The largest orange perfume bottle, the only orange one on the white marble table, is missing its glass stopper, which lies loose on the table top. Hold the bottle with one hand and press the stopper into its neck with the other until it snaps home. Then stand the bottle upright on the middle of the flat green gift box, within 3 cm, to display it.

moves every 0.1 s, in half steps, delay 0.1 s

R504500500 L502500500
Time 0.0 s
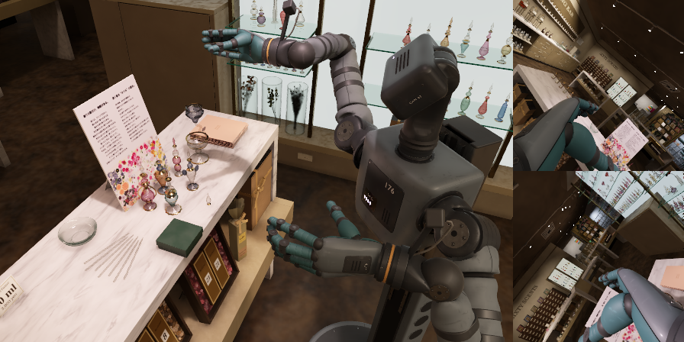C538 R473587490402499479479509597096t515488623i521606624m504606625r487607622l472604602e560606527 L519617374452507587588509548096t515512623i521394624m504394625r487393622l472396602e593674325

Lm500502500
Li498500500m500519499r500511501l500502501
R502498500 Li496500500m500544485r500542494l502524507
Li495500500m502555462r502564467l506554496
Lm502542456r503552448l507561468
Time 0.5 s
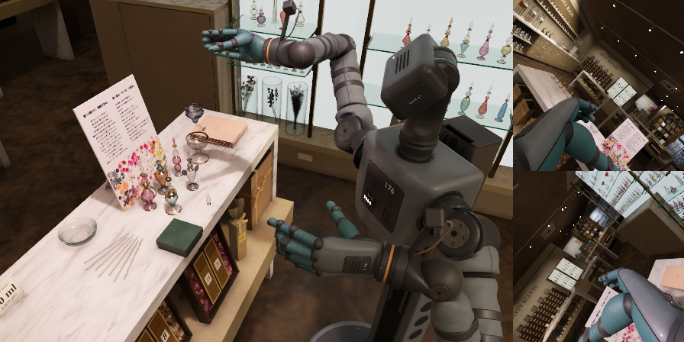C538 R473587490402499479479509597096t515488623i521606624m504606625r487607622l472604602e560606527 L519617374452507587588509548086t515512623i518395624m504427618r487422620l473410608e593674325

Li498500500m502518468r502525456l504538454
Ll502512463
Lm500501494r500500495l500500483
Lm500500496r500499495l501500494
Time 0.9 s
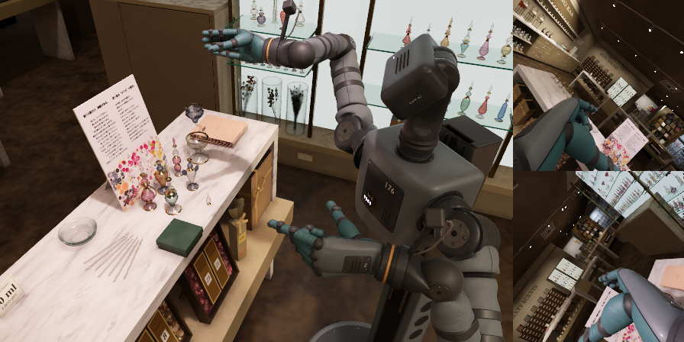C538 R473587490402499479479509597096t515488623i521606624m504606625r487607622l472604602e560606527 L519617374452507587588509548072t515512623i516395624m506456578r490461571l478461563e593674325

Rm500498500 Ll500500498
Ri498500500m500481499r500489501l500498501 Lm500500498
Ri496500500m500456485r500458494l502476507
Ri495500500m502444462r502436467l506446496
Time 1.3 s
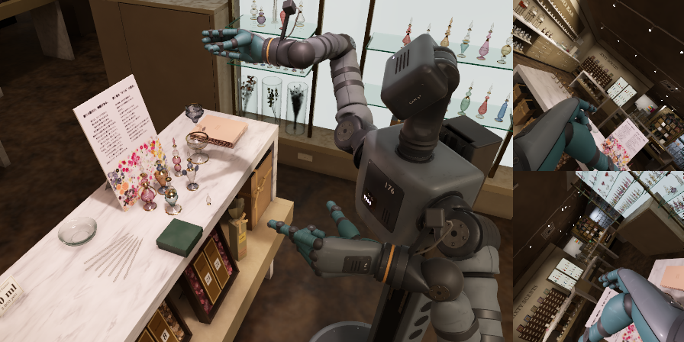C538 R473587490402499479479509597096t515488623i520606624m504595625r487600622l472603603e560606527 L519617374452507587588509548072t515512623i516395624m506456575r490460566l478461560e593674325

Rm502458456r503448447l507439468
Ri498500500m502482468r502476456l504462454
Rl502488463
Rm500499494l500500483
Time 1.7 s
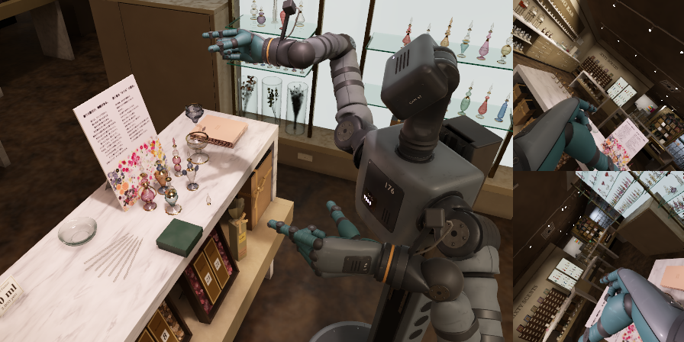C538 R473587490402499479479509597071t515488623i516605624m506544579r490539571l478539565e560606527 L519617374452507587588509548072t515512623i516395624m506456574r490460566l478461560e593674325

Ri500499500m500500496r500501495l501500494
R502502504500498498500t500506501i500494501 L498502502t500494501i500505501
R499508508500496494500t500511501i499489501m500500498 L490508505498500500500t500489501i500511501
R497516516501492490500t500512501i499485501 L477516510494500498500t500489501i500511501
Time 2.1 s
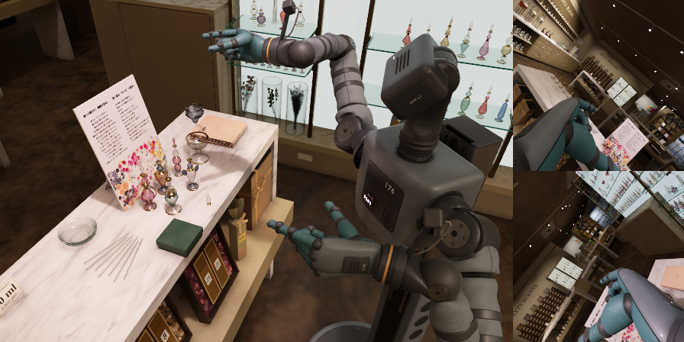C538 R473587491403501478478509597066t515491624i516601625m506544575r490540567l479539560e560606527 L519617374452508587588509548067t515509624i516398625m506456574r490460566l478461560e593674325

R494526522503488484500t500513500i500486500 L465524514492502495500t500487500i500512500
R490536529504482478500t500513500i500487500 L451534518490502493500t500487500i500513500
R486544533504478474500t500513500i500488500 L438540524489502491500t500487500i500512500
R481554535502476476500t500513500i500487500 L432544525487502491500t500495500i500505500l501500499
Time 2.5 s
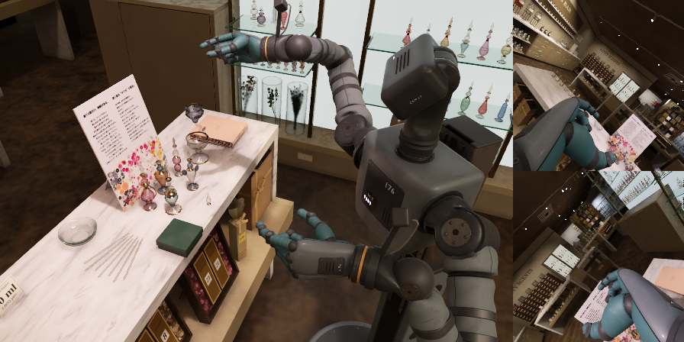C538 R470594496407514467468511594041t515507624i515583625m506544574r490540566l479539559e560615532 L509624377454515587589508546042t515493624i516415625m506456574r490460566l478461560e589674326

R477564534502474476500t500512500i500488500 L430548525485500491500t500490500i500509500m500500498r500499498l501499498
R472574530502472478500t500510500i500495500 L430548525485500491500t500501500i500501500m501500500r500499500l501500500
R462584523501474480500t500507500i500496500 L432546525487502491500t500494500i500507500m500500499r500500499l500500499
R453586509505478482500t500501499i500495499r500500499 L430546525487502491500t500501500i500498500m500500501r500500501l500500501
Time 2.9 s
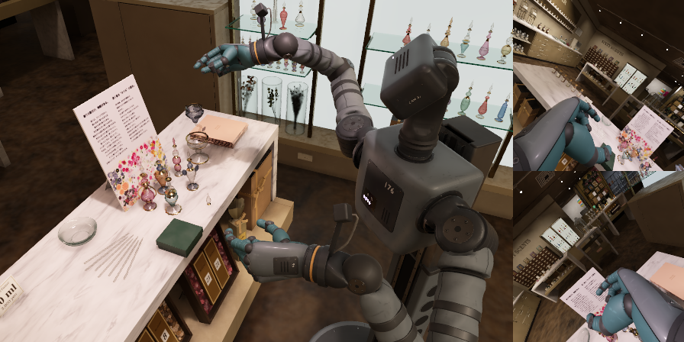C538 R463612502421531447450517585020t515522624i515572625m506543574r490540566l479539559e564627535 L491636384457529586590506543032t515486624i516422625m506456573r490460566l479461559e574674330

R446584496511484483500t500499500i500498500r500500499 L428548525485500491500
R441582486515488481500t500501500i500499500 L430548525485500491500t500502500l500500501
R437576477519492481500t501508499i501494499m500500498r500500499l500500499 L430548523487502491500
R438570473522494479500t500502500i499500500m500500501r500500501l500500501 L430546523487502491500
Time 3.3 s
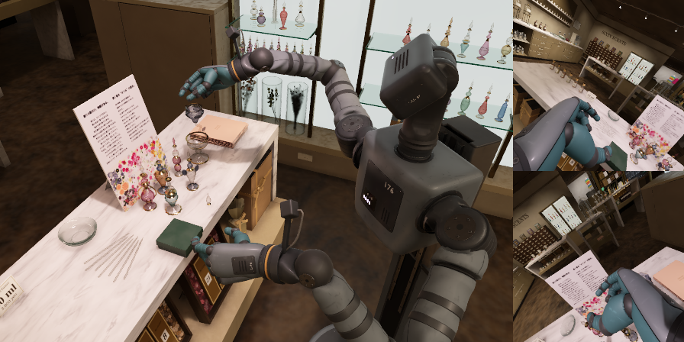C538 R452629501431544443444516581019t515522624i515570625m506543574r490540566l479539559e558628535 L477646389461540583591505541033t515486624i516420625m506456574r490460566l479461560e565673334

R438566471524498478500t500503500i500497500m500500501r500500501l500501500 L430546525486500493500
R440560474528502478500t499498501i499503501l500500501 L430546527486500493500
R448552476528504478500 L432548525487502491500
R457546479526504476500 L436552525487502491500
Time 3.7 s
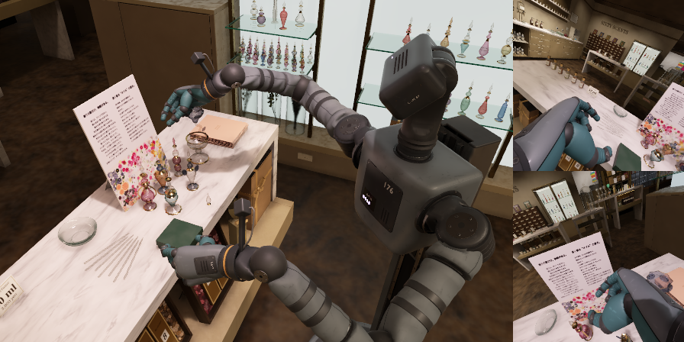C538 R438644495441565453445510583015t515525624i515568625m506543574r490540566l479539560e536637530 L461657395465551578592503539033t515487624i516420625m506456574r490460566l478461560e555671342

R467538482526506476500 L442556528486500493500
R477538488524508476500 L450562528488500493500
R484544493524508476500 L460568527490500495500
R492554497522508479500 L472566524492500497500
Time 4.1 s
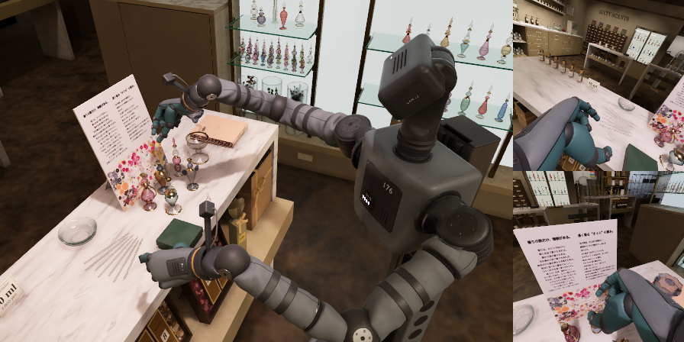C538 R431655493453583469450504587017t515524625i515569626m506543574r490540567l478539560e518647518 L448671401470561574593501537033t515487624i516420625m506456574r490460566l478461560e546668352

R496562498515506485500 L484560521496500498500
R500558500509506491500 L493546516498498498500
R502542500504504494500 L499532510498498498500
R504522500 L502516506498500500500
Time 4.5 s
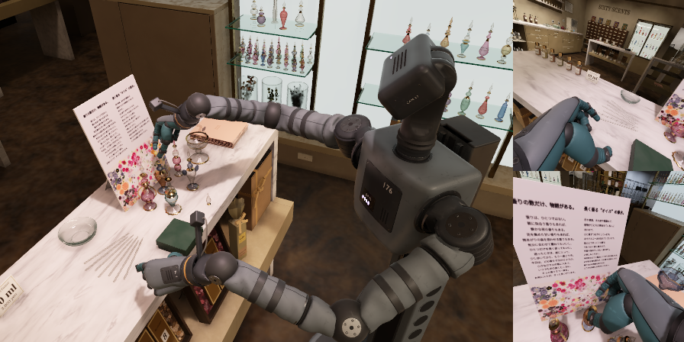C538 R430668493462590480455500589017t515524625i515569626m506543574r490540567l478539560e514650513 L444683405471564571593500537033t515487624i516420625m506456574r490460566l478461560e544670358

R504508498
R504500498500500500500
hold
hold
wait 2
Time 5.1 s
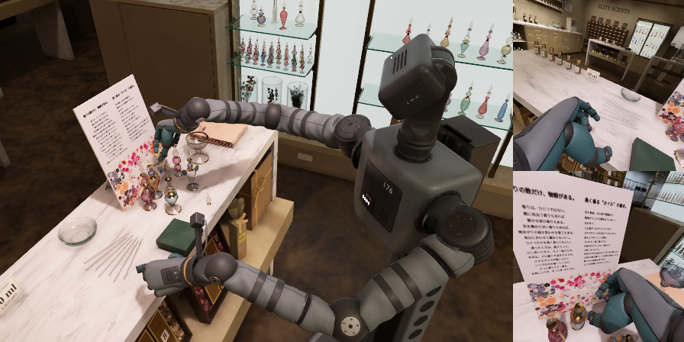C538 R430670493462591481455500589017t515524625i515569626m506543574r490540567l478539560e514651513 L444685406471564571593500537033t515487624i516420625m506456574r490460566l478461560e543671359

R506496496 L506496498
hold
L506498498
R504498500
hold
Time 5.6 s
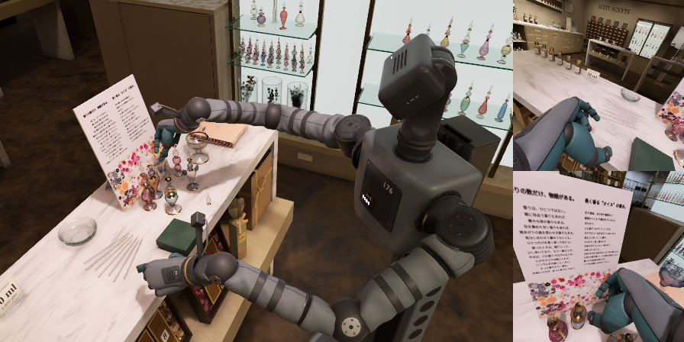C538 R430669493462591481455500589017t515524625i515569626m506543574r490540567l478539560e514650513 L444684406471564571593500537033t515487624i516420625m506456574r490460566l478461560e544671359

hold
R502498498500496502500
R498498496498492504500 L502500500
R497498492496486506500 L500500502
R495500492495480508500 L498500504
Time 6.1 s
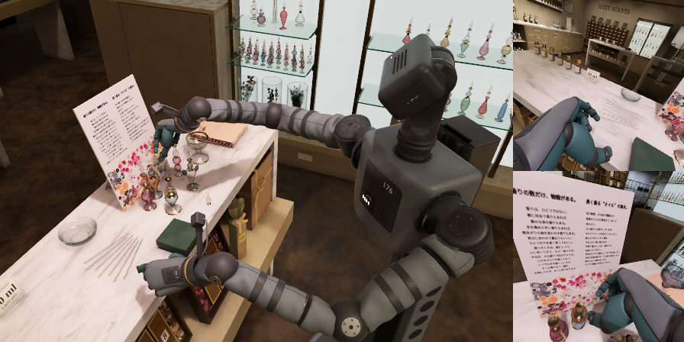C538 R429669493462590478451501587017t515524625i515569626m506543574r490540567l478539560e515650515 L444684406471564571593500537033t515487624i516420625m506456574r490460566l478461560e543671360

R491500489493474510500 L498502506
R487498487491472511500 L498502506
R489498487491474511500 L498502504
R493498489493478510500 L500500502
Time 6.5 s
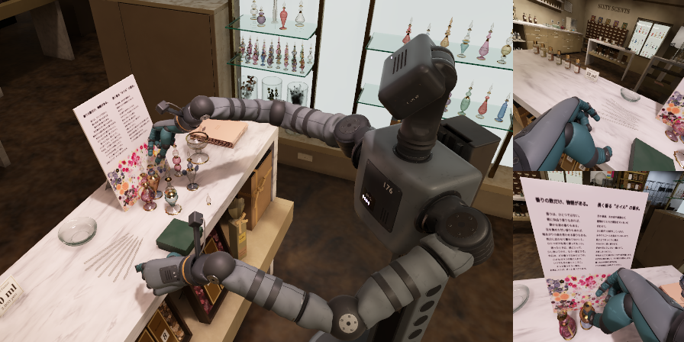C538 R426669490461585466435501576017t515524625i515569626m506543574r490540567l478539560e519650519 L442685407472564571593500537033t515487624i516420625m506456574r490460566l478461560e542670361

R494498494495484508500 L500500502
R498498496496490506500
R500498496498494502500 L502500500
hold
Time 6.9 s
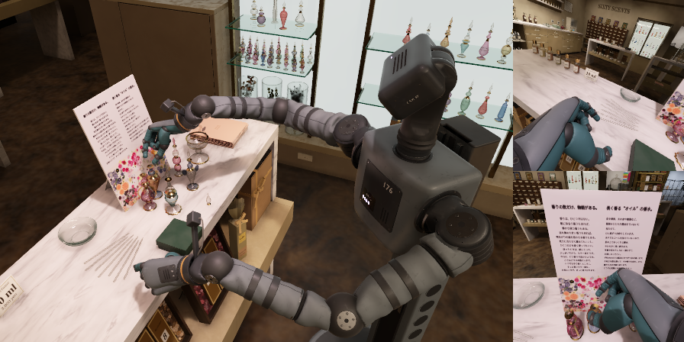C538 R425669488461582459428500569017t515524625i515569626m506543574r490540567l478539560e521650520 L442686407471564571593500537033t515487624i516420625m506456574r490460566l478461560e542670362

R504498498
hold
R504500500
R502508498
R502520498
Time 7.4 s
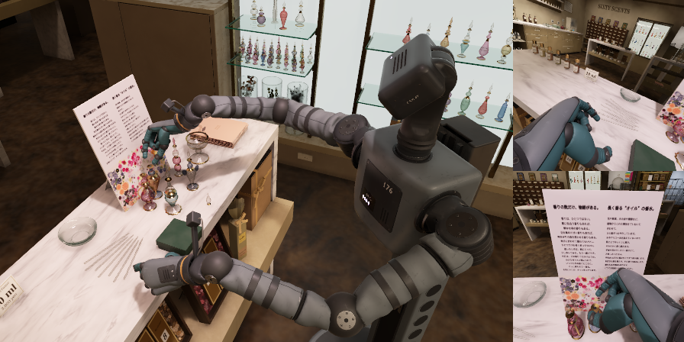C538 R425669488461582458427500568017t515524625i515569626m506543574r490540567l478539560e521650520 L442686407471564571593500537033t515487624i516420625m506456574r490460566l478461560e542670362

R502524498
R504522500
R504520498
R504520498
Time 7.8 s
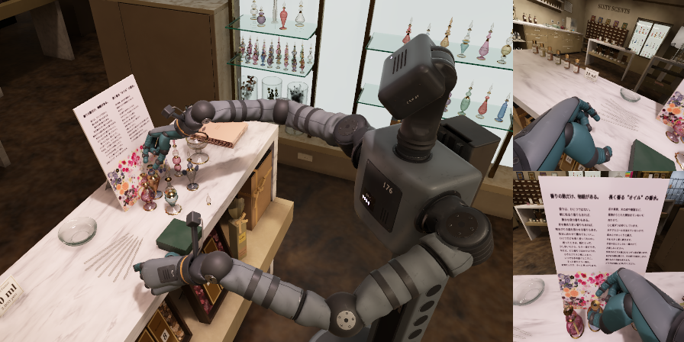C538 R425674488461582458427500568017t515524625i515569626m506543574r490540567l478539560e522651521 L442686407471564571593500537033t515487624i516420625m506456574r490460566l478461560e542670362

R502518498
R502514498
R504510498
hold
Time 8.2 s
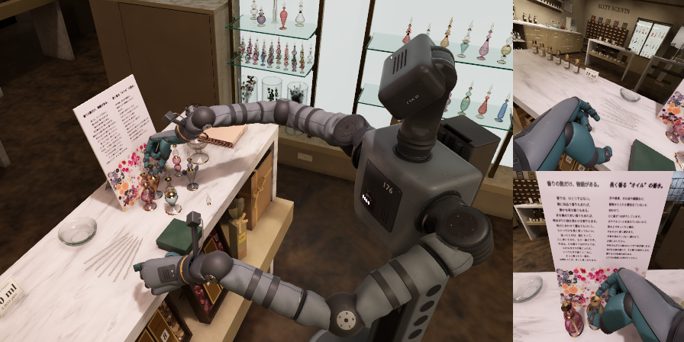C538 R424679488461582458427500568017t515524625i515569626m506543574r490540567l478539560e522652521 L442686407471564571593500537033t515487624i516420625m506456574r490460566l478461560e542670362

hold
Rt500504500i500496500
Rt500506500i500494500
Rt500506500i500494500
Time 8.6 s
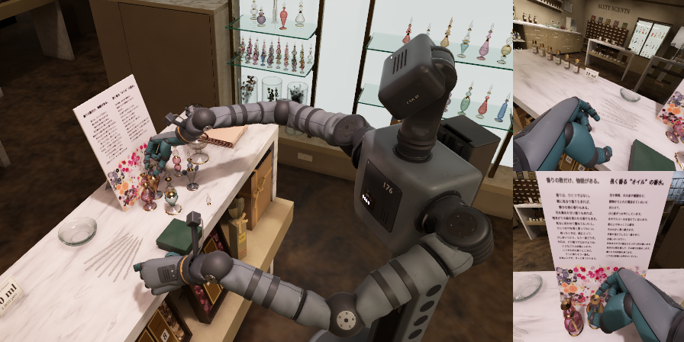C538 R425679488461582458427500568014t515526625i515568626m506543574r490540567l478539560e522651521 L442686407471564571593500537033t515487624i516420625m506456574r490460566l478461560e542670362

Rt500505500i500494500
Rt500505500i501494500
Rt500505500i501493500
Rt500505500i501493500
